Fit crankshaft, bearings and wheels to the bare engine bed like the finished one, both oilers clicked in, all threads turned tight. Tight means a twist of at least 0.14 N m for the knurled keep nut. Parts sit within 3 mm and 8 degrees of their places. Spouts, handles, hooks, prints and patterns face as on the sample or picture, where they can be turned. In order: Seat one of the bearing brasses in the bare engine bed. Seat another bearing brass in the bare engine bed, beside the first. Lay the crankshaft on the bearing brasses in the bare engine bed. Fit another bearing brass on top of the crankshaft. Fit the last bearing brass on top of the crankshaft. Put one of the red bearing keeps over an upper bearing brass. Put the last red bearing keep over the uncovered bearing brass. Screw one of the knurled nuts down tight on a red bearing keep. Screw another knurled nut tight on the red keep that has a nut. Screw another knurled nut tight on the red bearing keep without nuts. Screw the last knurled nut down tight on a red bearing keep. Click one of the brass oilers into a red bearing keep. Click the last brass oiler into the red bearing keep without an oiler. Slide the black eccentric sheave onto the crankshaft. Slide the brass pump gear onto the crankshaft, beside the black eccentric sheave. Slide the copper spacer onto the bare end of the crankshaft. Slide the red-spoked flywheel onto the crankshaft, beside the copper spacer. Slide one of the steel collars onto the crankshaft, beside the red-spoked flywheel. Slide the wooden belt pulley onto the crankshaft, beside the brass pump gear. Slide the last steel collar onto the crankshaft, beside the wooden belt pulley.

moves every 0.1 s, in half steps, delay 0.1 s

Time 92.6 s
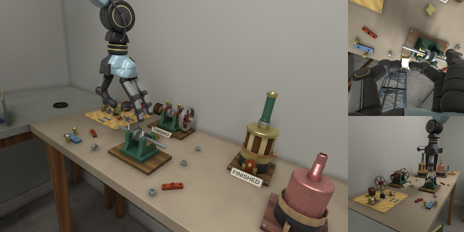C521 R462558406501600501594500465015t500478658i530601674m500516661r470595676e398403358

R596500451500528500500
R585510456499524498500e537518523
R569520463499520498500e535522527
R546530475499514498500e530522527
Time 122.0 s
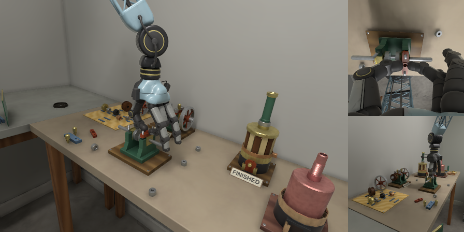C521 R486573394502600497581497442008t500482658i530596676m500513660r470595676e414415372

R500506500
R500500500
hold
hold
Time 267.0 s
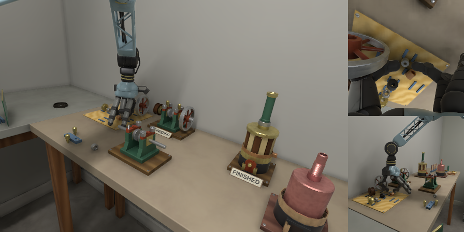C521 R452594474500600500485500401022t500476658i530624657m500522660r470624657e458452385

R500502500t500503500m500495500
Rt500503500m500495500
Rt500500499m500495500
Rt500498499m500498500
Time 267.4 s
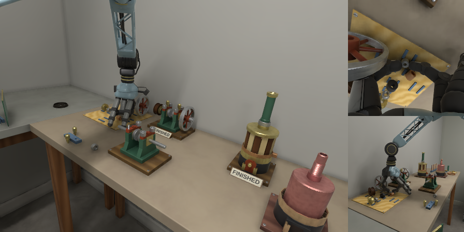C521 R452594474500600500485500401014t500479658i530624657m500517660r470624657e458452385

Rt500501498i500499501m500497498r500499501
Rt500504498i500494505m500496497r500494505
Ri500493506r500493506
Rt500505498i500492506m500495497r500492506
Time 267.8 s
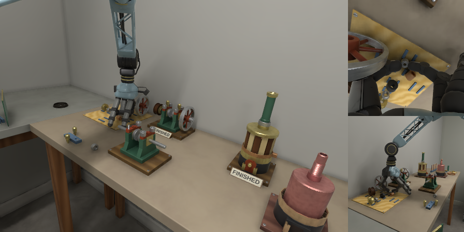C521 R452594474500600500485500401012t500478658i530624658m500514660r470624658e458452385

Rt500505498i500492506m500494497r500492506
Ri500492506m500493497r500492506
Rt500506498i500492505m500492497r500492505
Ri500492505m500492496r500492505
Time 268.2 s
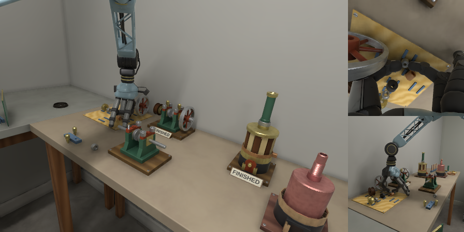C521 R452594474500600500485500401012t500479658i530614665m500515660r470614665e458452385

R500498500i500492505r500492505
R500496500500498500500t500505498i500492505r500492505
R500494500t500505497i500492505r500492505
R500492500
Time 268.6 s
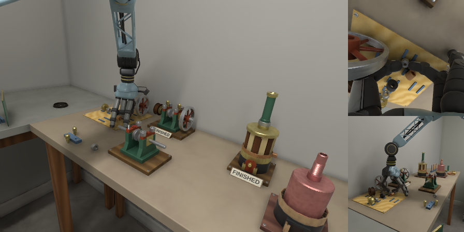C521 R452594474500600500485500401012t500480659i530605671m500515660r470605671e458452385

R500482500m500493496r500496502
R500466500i500499500
R501444497
R502424492500502500500r500499500
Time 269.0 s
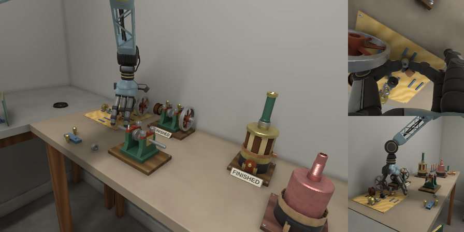C521 R452590474500600500485500401012t500480659i530598676m500515660r470598675e458449383

R506420469500506500500i500498501r500498500
R514434438500508500500
R520450414500512500500i500497501r500498501
R521460404500514500500
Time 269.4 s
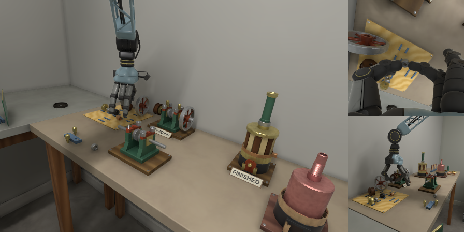C521 R453576470500600501483501402012t500480659i530597676m500515660r470596676e457437374

R522466402500514500500
R524472401500516500500
R524476401498516501500
R523478399498516501500
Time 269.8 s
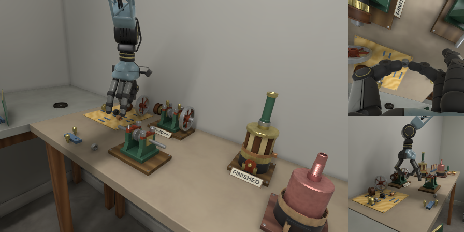C521 R458567447501600502471502404012t500480659i530594676m500515660r470595676e456422357

R523480399497516499500
R525482398499516498500
R523486399500516500500
R523488399498516501500
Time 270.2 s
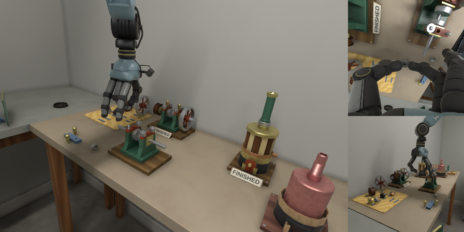C521 R463563425502600502460502409012t500480659i530594676m500515660r470595677e452412342

R521494404498512501500
R519500417500510500500
R517508434500508500500
R512516455497506499500
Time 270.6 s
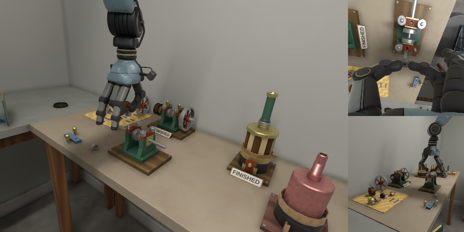C521 R467561404502600502451503413012t500480659i530595676m500515660r470595677e449404329

R506518477
R501510493
R501502497500500500500
hold
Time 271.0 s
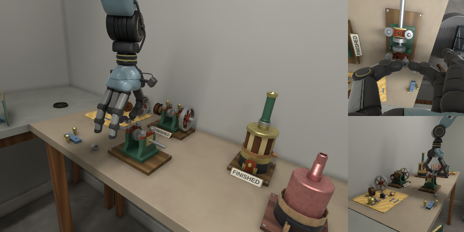C521 R469564398502600501448502414012t500480659i530595676m500515660r470595677e449404328

hold
R499502503
R500506500504500498500
R500510500
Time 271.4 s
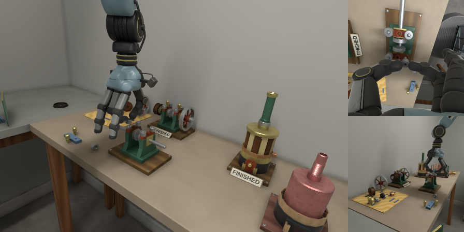C521 R469564398502600502448502414012t500480659i530595676m500515660r470595677e449404328

R500510500
R500510500
R500510500
R500510500
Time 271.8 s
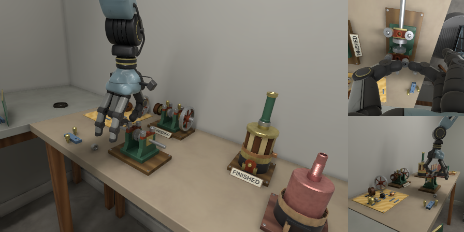C521 R469567398503600503448504414012t500480659i530595676m500515660r470595677e450405329

R500510500
R500508500
R500506500
R500506500
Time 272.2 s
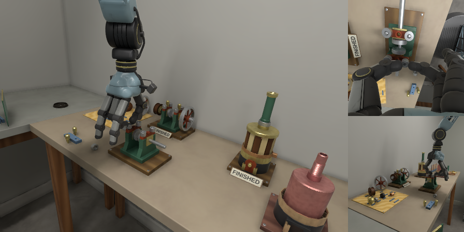C521 R469569398503600503448504414012t500480659i530595676m500515660r470595677e451406330

R500506500
R500500500
hold
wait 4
R500500500500542500500
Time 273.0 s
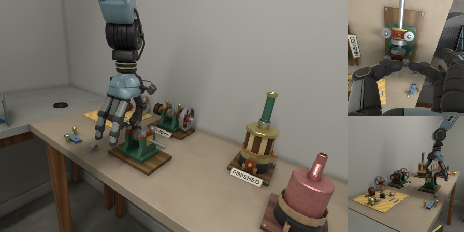C521 R469569398503600503448504414012t500480658i530595676m500515660r470595677e451406331

R498500501499586503500
R499500503498606505500
R499500503498610508500
R501500502498608505500
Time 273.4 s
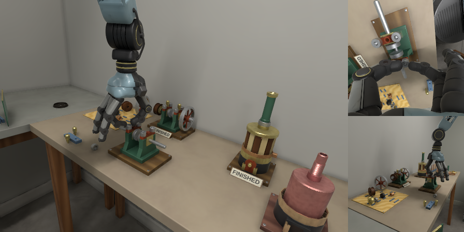C521 R469569398502600501413502450012t500480658i530595676m500515660r470595677e446405335

R501500502499604503500
R501500502500602500500
R501500502500600500500
R501500502500600500500
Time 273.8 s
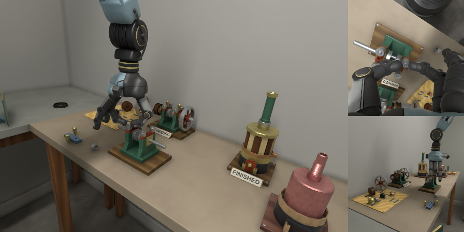C521 R469569398499600500402499518012t500480658i530595676m500516660r470595677e441404340

R501500502500604500500
R501500502500606500500
R503500501500606500500
R503500501500606500500e460500531
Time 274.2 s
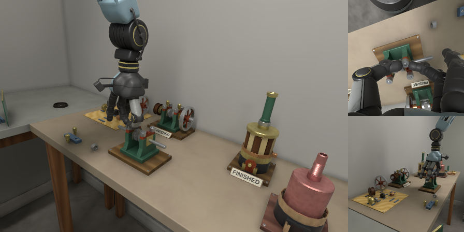C521 R469569399500600500451500587012t500480658i530595676m500516660r470595677e434404345

R503500501499606498500
R503500501499604498500
R503500501502604499500
R502500499505604497500
